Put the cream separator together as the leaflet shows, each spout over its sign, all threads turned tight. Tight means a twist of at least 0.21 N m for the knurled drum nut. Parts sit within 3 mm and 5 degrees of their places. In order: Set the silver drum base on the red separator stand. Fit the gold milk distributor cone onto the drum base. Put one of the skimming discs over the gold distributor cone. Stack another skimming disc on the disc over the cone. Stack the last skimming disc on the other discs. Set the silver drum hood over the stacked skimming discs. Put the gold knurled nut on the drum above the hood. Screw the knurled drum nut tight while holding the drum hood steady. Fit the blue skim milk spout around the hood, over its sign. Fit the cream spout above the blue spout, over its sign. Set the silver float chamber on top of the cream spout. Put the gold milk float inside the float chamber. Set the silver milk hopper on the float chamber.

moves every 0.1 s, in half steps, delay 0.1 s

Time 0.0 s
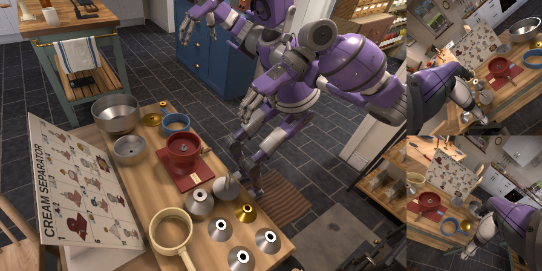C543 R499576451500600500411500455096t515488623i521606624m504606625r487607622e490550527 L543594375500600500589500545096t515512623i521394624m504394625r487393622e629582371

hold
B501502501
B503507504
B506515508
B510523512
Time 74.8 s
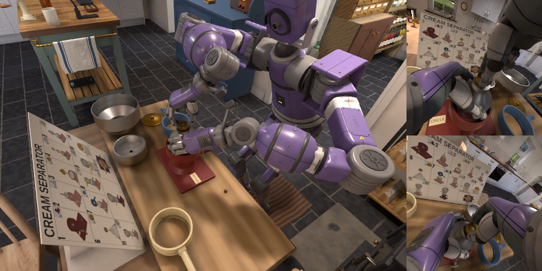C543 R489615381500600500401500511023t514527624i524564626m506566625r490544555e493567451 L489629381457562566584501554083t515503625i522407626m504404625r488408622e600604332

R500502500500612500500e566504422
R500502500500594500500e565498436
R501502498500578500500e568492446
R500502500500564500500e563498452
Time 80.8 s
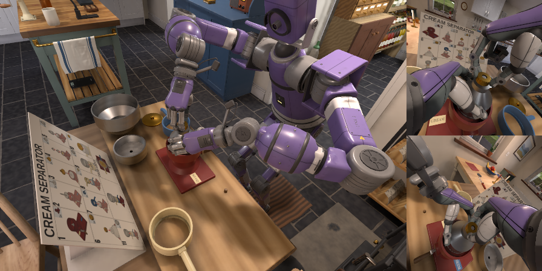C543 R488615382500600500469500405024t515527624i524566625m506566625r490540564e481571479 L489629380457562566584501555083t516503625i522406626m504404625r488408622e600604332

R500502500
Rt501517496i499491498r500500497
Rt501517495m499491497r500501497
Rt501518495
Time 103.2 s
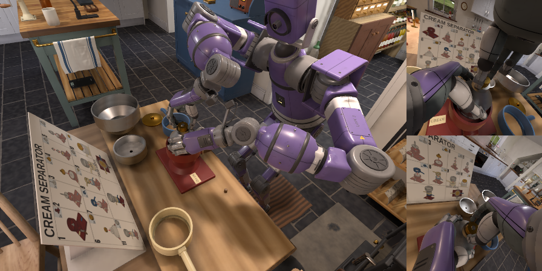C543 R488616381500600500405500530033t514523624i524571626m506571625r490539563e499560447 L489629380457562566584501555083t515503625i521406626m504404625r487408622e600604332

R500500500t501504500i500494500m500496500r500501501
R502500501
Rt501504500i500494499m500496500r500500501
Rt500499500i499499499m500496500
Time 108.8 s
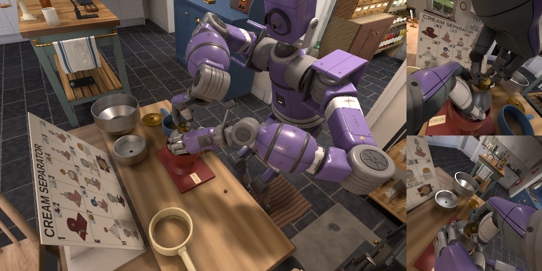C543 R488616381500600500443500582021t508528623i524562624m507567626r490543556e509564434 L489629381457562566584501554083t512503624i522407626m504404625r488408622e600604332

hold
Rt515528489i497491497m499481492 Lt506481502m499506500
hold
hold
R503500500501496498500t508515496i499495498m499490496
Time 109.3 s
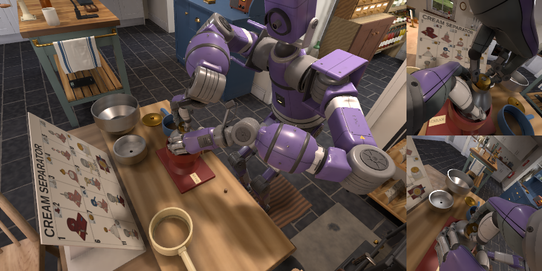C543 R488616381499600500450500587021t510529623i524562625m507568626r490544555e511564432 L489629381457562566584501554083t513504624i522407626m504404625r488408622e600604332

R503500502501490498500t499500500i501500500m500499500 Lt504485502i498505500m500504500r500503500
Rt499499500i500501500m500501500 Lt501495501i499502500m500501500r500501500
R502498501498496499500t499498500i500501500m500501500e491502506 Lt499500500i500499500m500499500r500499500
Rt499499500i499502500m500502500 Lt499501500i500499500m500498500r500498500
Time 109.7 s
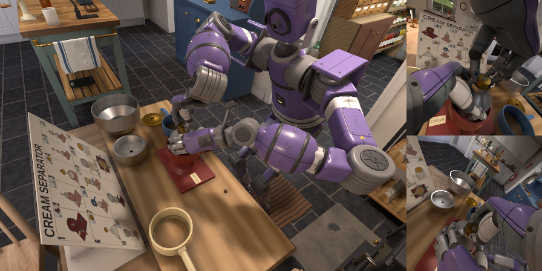C543 R488616381500600500447500585025t510527624i525563625m508569626r490544555e511563433 L489629381457562566584501554084t514504624i522407626m504404625r488408621e600604332

Rt499498500i500502500m500502500 Lt499501500i500498500m500498500r500497500
Rt502494500i499508500m499506499r500498504 Lt500502500i500498500m500497500r500497500
Rt504495500i499509500m499504499r500497506 Lt500505499i499496501m500493500r500493500
Rt505496500i499509500m499501499r500498507 Lt501509497i499488498m500489499r500489499
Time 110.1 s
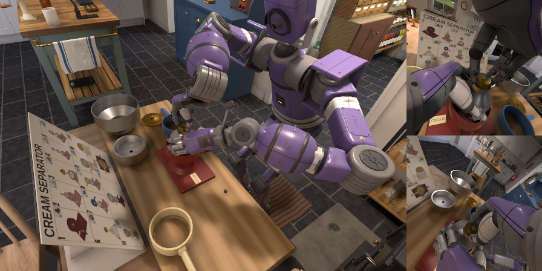C543 R489616381500600500446500584031t509524624i525567625m507572626r490543556e510564433 L489629381457562566584500554089t513507624i523404626m504402625r488405622e600604332

Ri499503500r500499506 Lt501507498r500490499
Ri500499500r500500504 Li499493497r499488498
Rr500499503 L501498498t501501499r500494499
R499480502500498500500 L511486486
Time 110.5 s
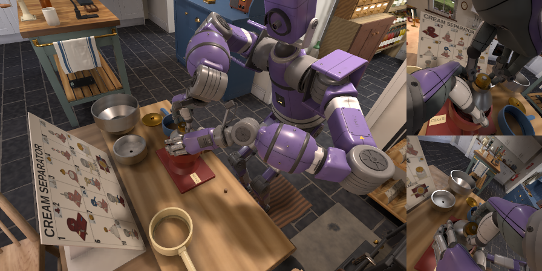C543 R489616381500600500446500584038t514521624i524574625m507574625r490541564e510564433 L489629380457562566584500555096t514515622i522393624m504392624r488393621e600604332

R500456503500496500500t501497500i500502500m500502500r500500501e518468503 L521470468t501500499i500498499m500499499
R499448512500486500500t501492500i500508500m500508500e507458518 L530458450498500499500t500507496i500493496m500494496r500495497
R497458520500476500500t501486500i500514500m500513500e485462536 L531454438496502499500t500511494i500488492m500488492r500492495
R493482530500468500500t500483500i500517500m500517500e463474550 L519474432488504493500t500514493i500488492m500488492r500488491
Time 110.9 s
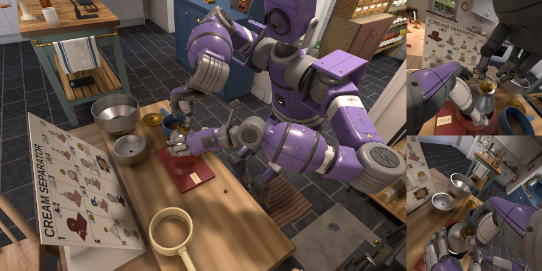C543 R488609382500600500442500582043t515518624i524576625m507576625r490540566e512559435 L493624375457562566584500555096t515516621i521390622m504390623r488389620e605600331

R491500528500464500500t500482500i500518500m500518500e453490552 L500498433478508489500t499509495m500491494r500492494
R491514528500462500500t500483500i500516500m500518500 L487518430472510487500i500496497r500494496
R493522530500464500500t500485499i500511500m500515500 L481528431468512486500t500501498
R493526532500464500500 L481532431466512485500
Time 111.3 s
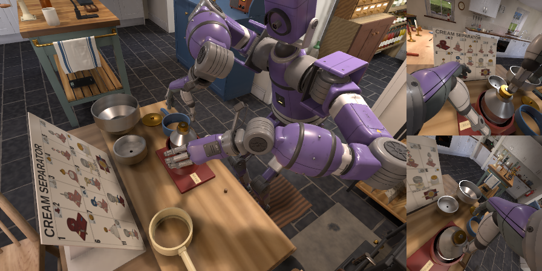C543 R487607388500600500424500565086t515497624i524598625m507598625r490540566e503555446 L494622360464573559586502550096t515529614i521379614m504377615r488378612e607596331

R493526532500464500500i500504499 L482532434466510485500
R493526530501464498500 L479532434466510485500
R493526530501462498500 L480532433466510485500
R493528530500464500500 L479532434466510485500e458490506
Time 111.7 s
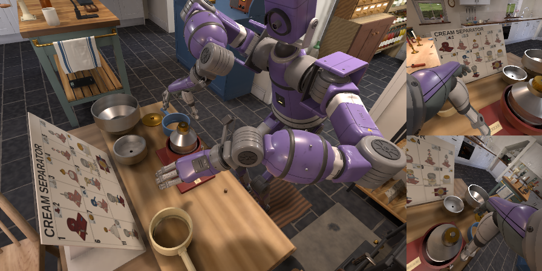C543 R486613394500600500410500543096t515488623i524605625m507607625r490540566e496555457 L491630346477588542590503543096t515529613i521378613m504377615r488377611e599596332

R493528532500464500500 L480534433465510486500e455490506
R492526531500464500500 L481532436465510486500
R492526531500462500500e478504556 L482534434466510485500
R493526530500464500500 L479534437468510486500
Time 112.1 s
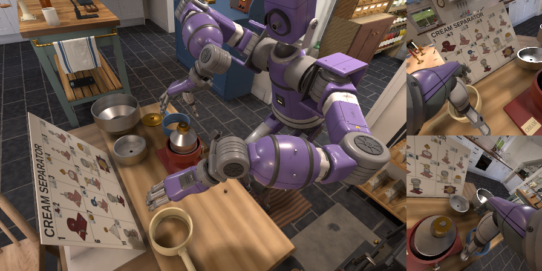C543 R484618401500600500402500518096t515488623i524606624m507607625r490540566e490556468 L487637331489597522594502535096t515529613i521378613m504377615r488376611e590595333

R494526531500466500500 L483540442470510487500
R494528531501464498500e474530558 L488548459477506490500
R492526531501464498500e472538564 L492548477486502495500
R492526531500464500500e477538565 L497534490
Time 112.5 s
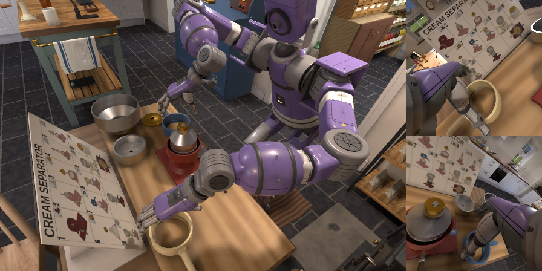C543 R483624407500600500400500492096t515488623i524606624m507607625r490540566e486559479 L484645319499600502596500528096t515529613i521378613m504377615r488376611e582595335

R493526530500464500500
R494528531500464500500
R494526531500464500500
R493526532500462500500
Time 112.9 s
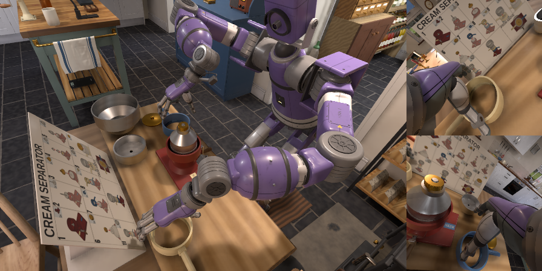C543 R481629413500600500406500466096t515488623i524606624m507607625r490540566e482566492 L484649318500600500596500528096t515529613i521378613m504377615r488376611e581597336

R492528531500464500500
R492526531500464500500
R494526531500464500500
R494526531498464499500e511526566
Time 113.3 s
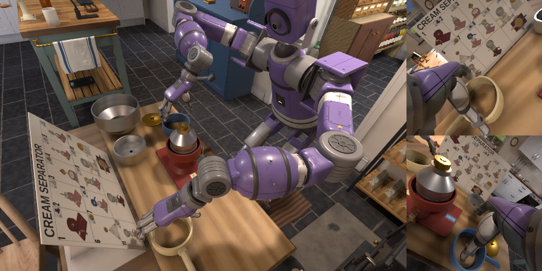C543 R480635420499600500418500443096t515488623i524606624m507607625r490540566e481572506 L484649318500600500596500528096t515529613i521378613m504377615r488376611e581597336

R492528531500464500500e513524562
R492530531500464500500e515526556
R493538530500464500500
R495544524500472500500
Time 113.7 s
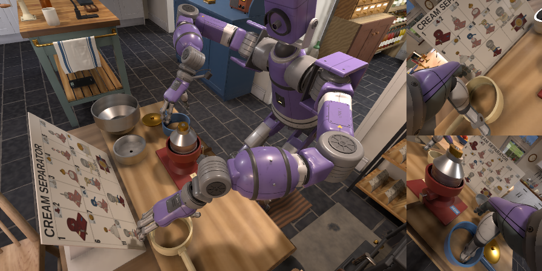C543 R478641426500600500436500423096t515488623i524606624m507607625r490540566e484578519 L484649318500600500596500528096t515529613i521378613m504377615r488376611e581597336

R496548515500482500500
R498534506
R499514502
hold
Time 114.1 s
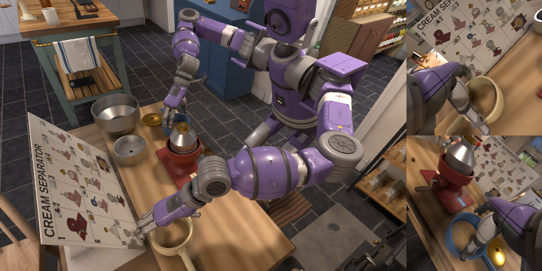C543 R478649429500600500448500415096t515488623i524606624m507607625r490540566e485583524 L484649318500600500596500528096t515529613i521378613m504377615r488376611e581597336

hold
Ri500501500
Rt500495498i499507497m499503498r500500503
Rt499487494i498513493m499511494r499505523
Rt499481488i497520487m498517489r497538547
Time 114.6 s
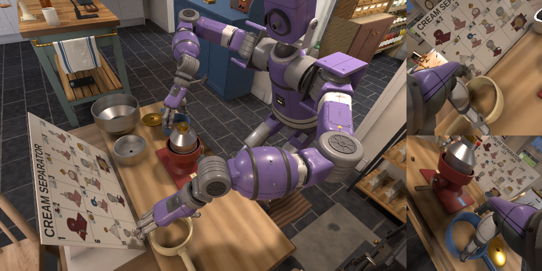C543 R478649430500600500447500415096t515485622i524608623m506608624r490540568e485583524 L484649318500600500596500528096t515529613i521378613m504377615r488376611e581597336

Rt501481487i498519486m498517488r495575540
Rt501487489i499513489m498510491r498579518
Ri500507493m499508493r501552496
Rt499498497r502520493
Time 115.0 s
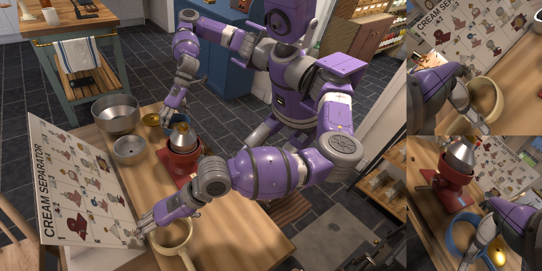C543 R478649429500600500447500415096t515465608i521628609m504626612r486614613e485583524 L484649318500600500596500528096t515529613i521378613m504377615r488376611e581597336

Rt497500499r501511494
R500506500t500504503i500493505m500495504r500500502
R500522500t501504504m500495504
R500534500t502504504i500493505m500495504
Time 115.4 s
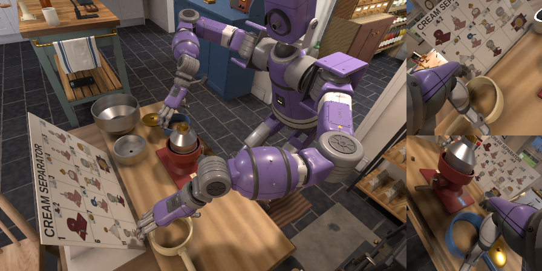C543 R478650429500600500447500415096t514465608i521627610m504627611r487626608e485584524 L484649318500600500596500528096t515529613i521378613m504377615r488376611e581597336

R500532500t501504504m500497503
R502524501t500502500m500499500r500496503
R500512500t500499499m500499501r500499501
R500504500t500503502i500496503m500495504r500495504
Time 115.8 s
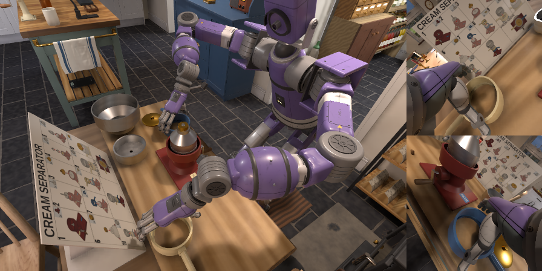C543 R478656430500600500447500415096t515469612i521622613m504623614r487622612e484586523 L484649318500600500596500528096t515529613i521378613m504377615r488376611e581597336

Rm500496503r500495504
Ri500496503m500495504
Rt500503502i500496503m500495504r500494504
Rt500503502i500496503r500494503
